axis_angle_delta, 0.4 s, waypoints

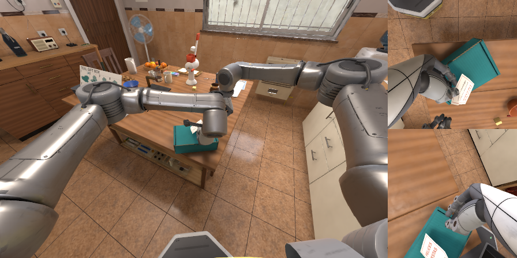R 672 -165 152, 4 58 -82, 3 -82 -57, 5, tips 17 40 134, 26 62 135, 7 61 135, -11 43 72. L 584 -75 152, 95 4 -32, 32 1 95, 0, tips 18 -47 133, 25 -67 135, 7 -54 135, -11 -45 61. Base. Head -5 44. Camera 138 -8 594, 71 -6 -70, -8 -100 0

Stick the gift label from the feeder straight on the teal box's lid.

right position: 0.1 0.0 0.0; rotation: -0.61 -0.45 0.65 0.4; gripper: 0.5; thumb: 0.0 0.0 0.1; index: -0.1 0.0 0.0; middle: 0.0 0.0 0.0; ring: 0.0 0.0 0.0
left position: -0.2 -0.2 -0.5; rotation: 0.90 0.01 -0.44 12.3; thumb: -0.1 -0.6 -0.2; index: 0.0 0.2 0.0; middle: -0.1 0.7 -0.3; ring: -0.1 -0.2 -0.1
base: 0.0 0.0 0.0
